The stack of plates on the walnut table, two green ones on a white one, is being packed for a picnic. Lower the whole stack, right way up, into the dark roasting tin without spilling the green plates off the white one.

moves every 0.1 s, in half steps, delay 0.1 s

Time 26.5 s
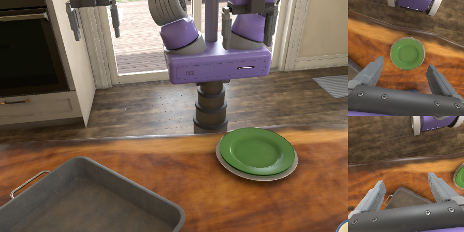C534 R443558438500600500599500513094e459482509 L539562422500600500599500513094e576488485

hold
R502504494500498500500
R503510484499494502500
R507520467499486502500
R513530448497480503489
R519542432498474506500
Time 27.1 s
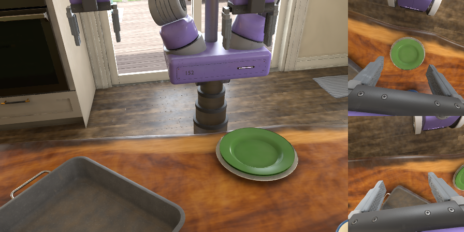C534 R444561434499600499598501520087e458482506 L539562422500600500599500513094e576488485

R522552419496470507490
R522558413495466506500
R521562410495466506489
R523564412495466506500
R523564415495468506490
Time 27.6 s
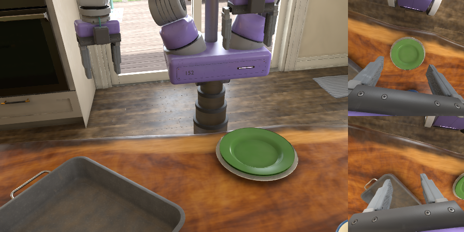C534 R450576411494600495588507547062e458488486 L539562422500600500599500513094e576488485

R522566416495468506500
R522568416495468506489
R521572418496470505500
R519574422496472505500
R518576426496474505500
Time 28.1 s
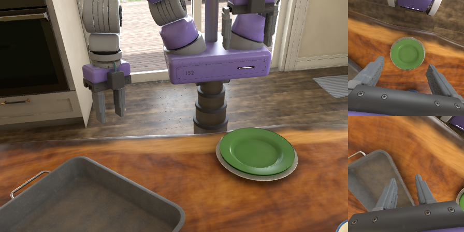C534 R456595389492599490570513570041e460501464 L539562422500600500599500513094e576488485

R516576432496478505500
R513570442496482505500
R509560455497486503500
R508546470497490503500
R504532483
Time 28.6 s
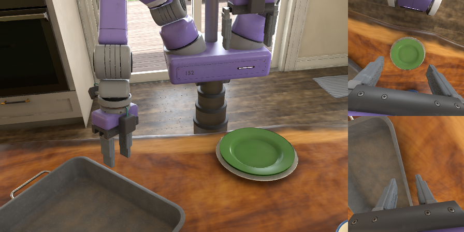C534 R460613374490599487557516581041e463518449 L539562422500600500599500513094e576488485

R502516491497498500500
hold
R498500499
hold
hold
R498506499
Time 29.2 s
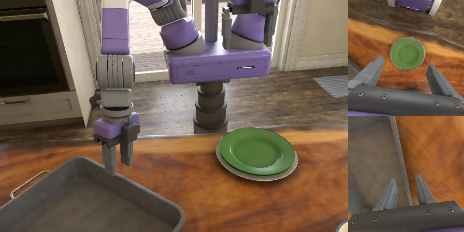C534 R460616372490598485555518582041e464522446 L539562422500600500599500513094e576488485

R497512497
R497524495
R497536495500500500488
R497538495
R498528496
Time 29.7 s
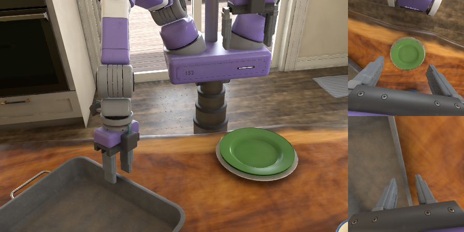C534 R459622371490598485555518581041e464525445 L539562422500600500599500513094e576488485

R498516499
hold
R500502500
R501500498500500500471
hold
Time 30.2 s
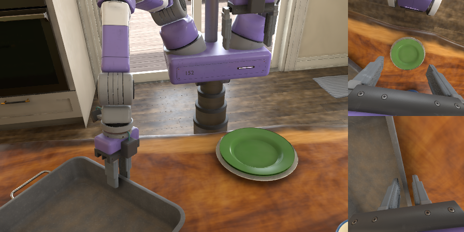C534 R459625371490598485555518581022e464528444 L539562422500600500599500513094e576488485

hold
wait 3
R503500508
R506498518
R511498533
R517496548
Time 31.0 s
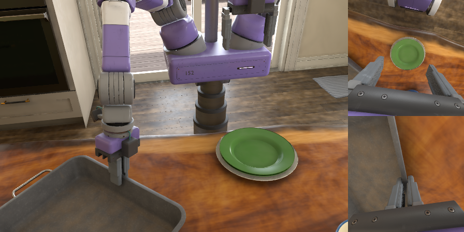C534 R459625372490598485555518582012e464527444 L539563421500600500599500513094e576488485

R522496564
R524496573
R528496582
R529496583
R529496583
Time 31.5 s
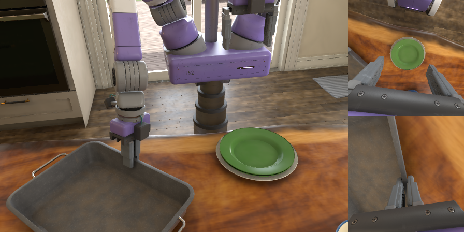C534 R465625388490598485555518581012e465515450 L539563422500600500599500513094e576488485

R529496583
R528496582
R526496577
R522496566
R518496552
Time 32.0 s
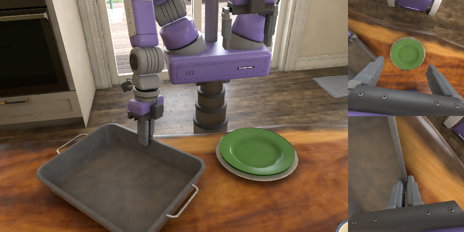C534 R472625410491598485555518581012e472503457 L539562422500600500599500513094e576488485

R514496536
R509498523502500501530
R504498511
hold
hold
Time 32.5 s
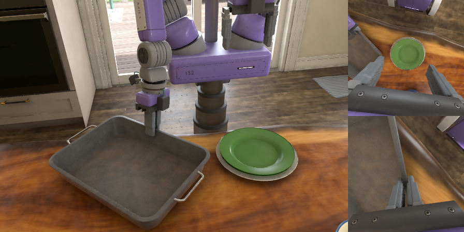C534 R475625418490598486555517582012e477500459 L539563422500600500599500513094e576488485

hold
hold
R500500500
hold
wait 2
R500488500 L507508495497502503500
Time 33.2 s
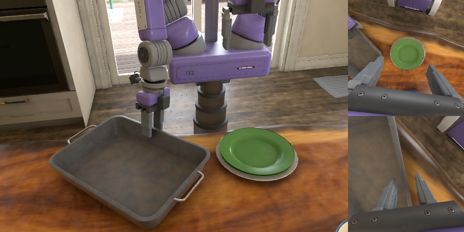C534 R475625419490598486555518582042e477499459 L539562422500600500599500513094e576488485

R503472500500502497500 L516520487495504506500
R510454498500508494500 L531536479489504509500
R520442496501514493504 L540548471487506512495
R531442492502522489500 L546556468484508515500
R540448490502528486508 L544558467484510515491
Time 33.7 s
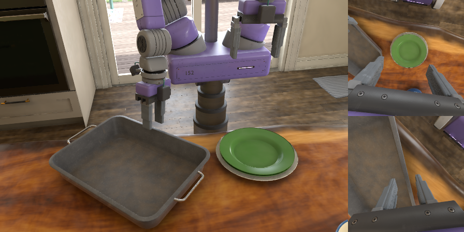C534 R477616418492599486560516578042e473495466 L545569417493600493599507509094e581488485

R543462490502530483500 L539552470487508512500
R544472488502532483511 L532544475490506512491
R543482490503532481500 L528540479491506511500
R546486489502532483504 L527538481491504508496
R546490489502532483500 L524538481491504508500
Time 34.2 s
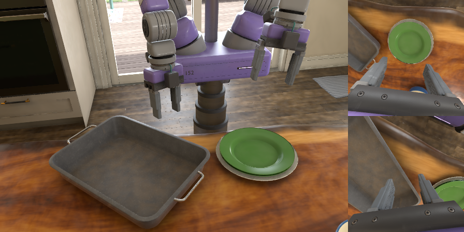C534 R489606415504599488581504559053e471492470 L555583410481597483598520501080e590492482

R547494488502532483505 L521536484492504506495
R546498487502532483500 L521536484493504508500
R547500488502532483504 L520534486493504508495
R549504486502532483500 L520534486493504508500
R551506486502532483500 L519534487493504505500
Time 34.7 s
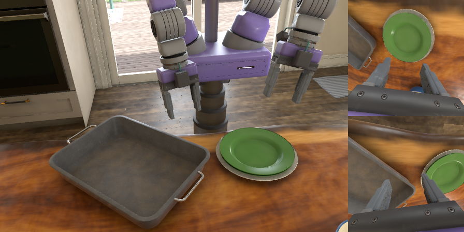C534 R501604412515598487594489532066e473493468 L561593406473594477596526496066e596496478

R551510486502532483500 L520538486493502505500
R553512485502532483500 L520540486495502506500
R553518485502532483500 L519542487495502506500
R554522483502530483500 L519544484495504506500
R551526486502524486500 L519546487495504506500
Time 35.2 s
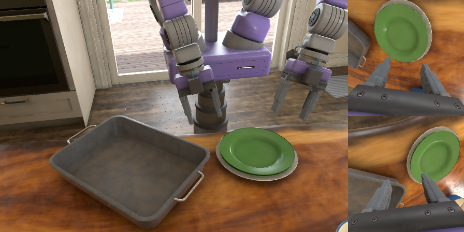C534 R515607408526595482597474502066e477496463 L566603402468591473595531491066e603503474

R546530487501518490500 L518546489495502506500
R535526490500512494500 L512538492
R521520494500506497500 L507526495497500500500
R510510498 L503514497
R503502500498500499500
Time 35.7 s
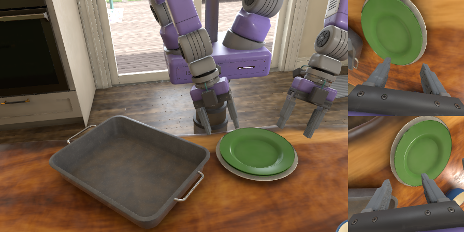C534 R525614405531593479593466488066e483501457 L569613399464588470593534488066e609512470

hold
hold
R500510500 L503510500
R503522500 L503522500
R504536498 L500534500
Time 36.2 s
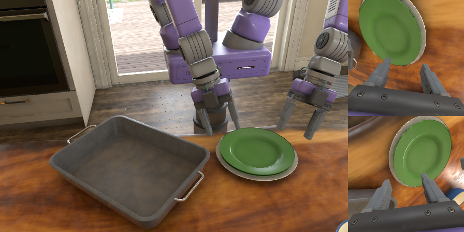C534 R526615405531592478593466488066e483502456 L570615399464589470593534488066e609513469

R504544498 L497542500
R503548500 L494548500
R504546498 L494546500
R506540500 L494540500
R508532499 L494532500
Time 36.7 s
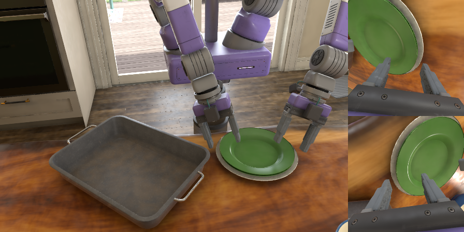C534 R527626405531593478593466488066e485509450 L569626399464589470593534488066e609519465

R511520499 L490520502
R515508497 L485510503
R520502498 L479502503
R520500498 L480500502
R521496497 L479496503500502503500
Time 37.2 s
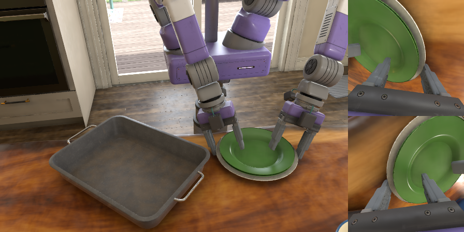C534 R530631404531593478593466488067e488513448 L567631399465589470594533489067e607522462

R521490497 L476492506
R521480497 L476482506
R520468496498500496507 L476470506500504503507
R520460496 L476462506
R520460496 L476464506
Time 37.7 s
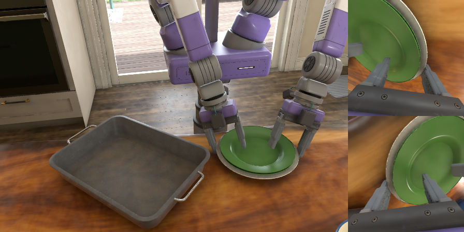C534 R531629404529593479594468487069e490511449 L566628399466589469594532490069e605519463

R520470496 L476474506
hold
hold
hold
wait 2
R518478494 L475484505
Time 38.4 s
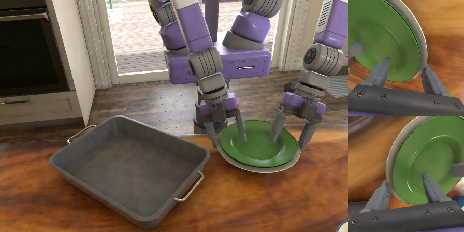C534 R531625405529593480594468487069e490508451 L566624399466589469594532490069e605516464

R515464495 L474470506
R508446494 L466448505
R497432495 L452434504
R471428488 L426432497
R443436483 L400440494
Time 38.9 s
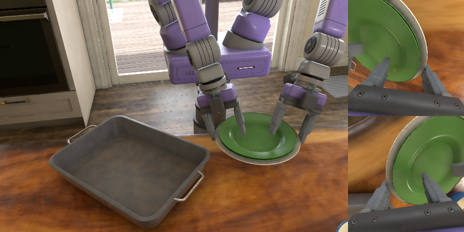C534 R528616404529594480594468487070e487502456 L564615399466589469594532490069e603511467

R423458479 L382460491
R416476478 L373478489
R413488478 L370492489
R412490477 L370492489500506506500
R412490477 L369492490
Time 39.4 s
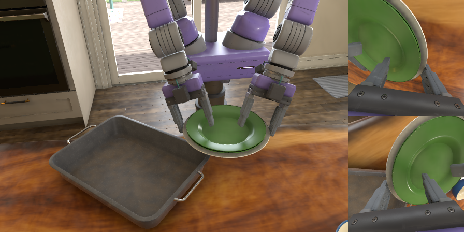C534 R505608400529593479594468487069e470499461 L541607394467589469594532490069e585507464

R410492479 L369492490
R413492478 L369494490
R413492478 L369492490
R413492478 L369492490
R413494478 L370492492
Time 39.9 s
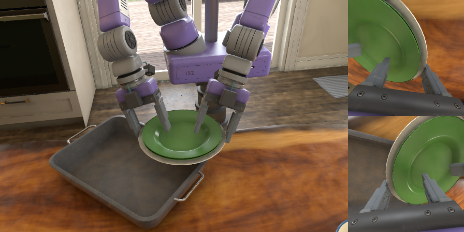C534 R477608395529593479594468487069e456503464 L512608390466589470594532490069e564512460

R418494479 L376492491
R425496480 L383492492
R441500483 L398496497
R458504485 L415502498
R479506490 L436504501
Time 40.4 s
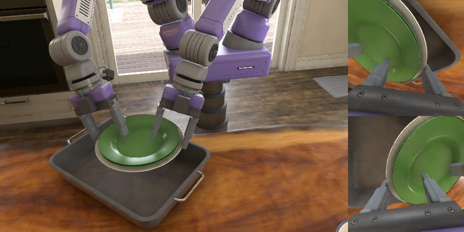C534 R451608391529593479594468487069e446510464 L487608386466589470594532489068e545523459

R497506492 L454502505
R511502493 L468496507
hold
hold
hold
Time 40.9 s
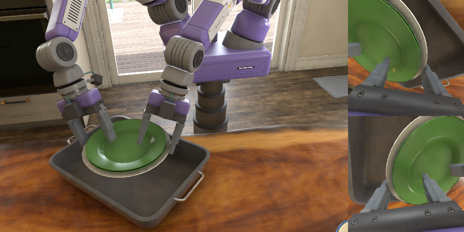C534 R445611391529593479594468487069e444514463 L481611385466589470594532489069e541529458

R521504494 L479502509
R522516493 L479514509
R524532494 L479530509
R522542495 L481538507
R522548495 L479544509
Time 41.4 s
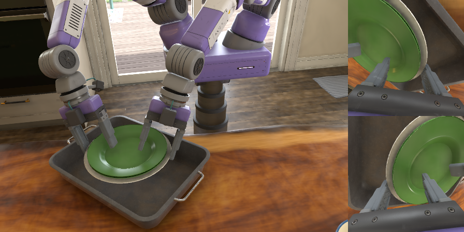C534 R445617390529593479594468487069e443516461 L481617384466589470594532489069e540531458

R521546494 L479542509
R521540494 L479536509
R522530495 L479526506
R522520495 L479516509
R522512495 L479508509
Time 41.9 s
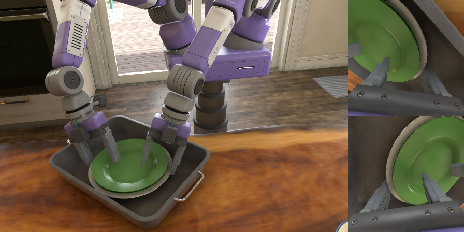C534 R445628390529593479594468487069e441524458 L481628385466589470594532489069e539539456

R522506495 L479502509
R521502494 L479500506
R522500493
hold
hold
R512498495 L489500507
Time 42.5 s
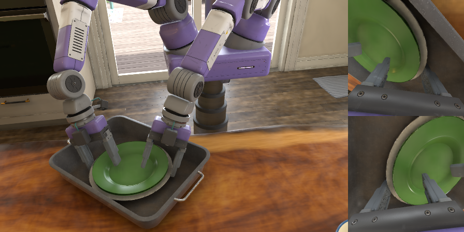C534 R445631391529593479594468487069e441525457 L481630385466589469594532489068e539541456

R504498495 L498500506
R495498496 L507498504
R489496501 L514494502
R486486504 L515486497
R489474501 L510476501
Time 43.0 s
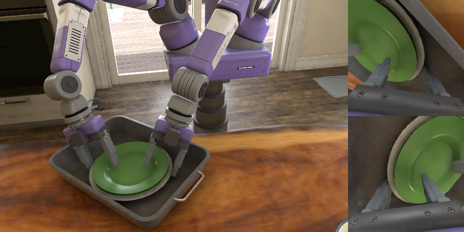C534 R444630390531593479593466487066e440527458 L483629385464588470593534488066e542539455

R490456499 L508456499
R492438501 L508438499
R490422502 L510420498
R489414504 L511414499
R485410503 L515410497
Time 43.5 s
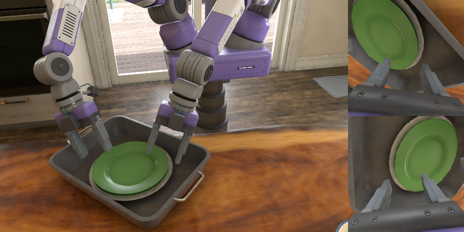C534 R441617391531593478593466487066e440519462 L485616385463588470593534488066e545529456

R483412501 L518412497
R483430501 L517430496
R487454502 L513454498
R492480501 L507478498
hold
